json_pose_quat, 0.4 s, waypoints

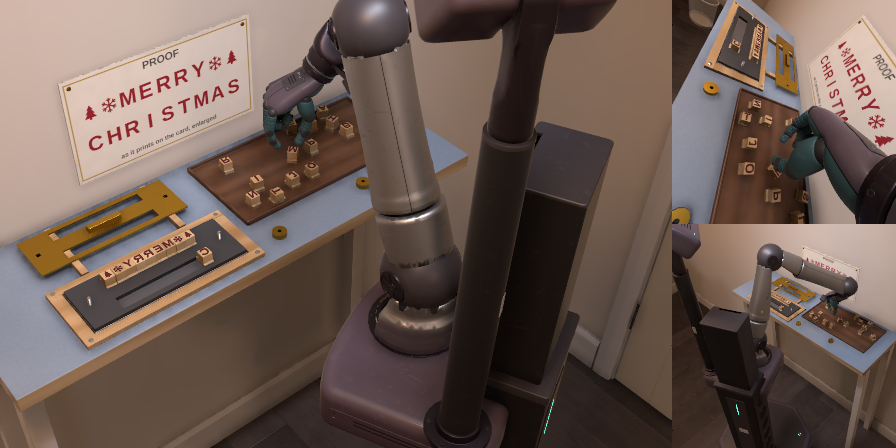R 406 -253 77, 4 -6 -100, 74 67 0, 13, tips 15 27 124, 15 66 125, 7 44 74, -10 40 66, -21 39 59. Base. Camera -205 874 1013, 31 -68 -66, -90 -43 2
{"arm": {"position": [0.406, -0.253, 0.077], "rotation": [0.031, 0.407, 0.913, -0.016], "gripper": 0.013, "thumb": [0.015, 0.027, 0.124], "index": [0.015, 0.066, 0.125], "middle": [0.007, 0.044, 0.074], "ring": [-0.010, 0.040, 0.066], "little": [-0.021, 0.039, 0.059]}, "base": [0.000, 0.000, 0.000]}

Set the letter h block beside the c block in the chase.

{"arm": {"position": [0.399, -0.381, 0.066], "rotation": [0.048, 0.128, 0.991, -0.008], "gripper": 0.012, "index": [0.015, 0.065, 0.125], "middle": [0.006, 0.044, 0.074]}, "base": [0.000, 0.001, 0.000]}
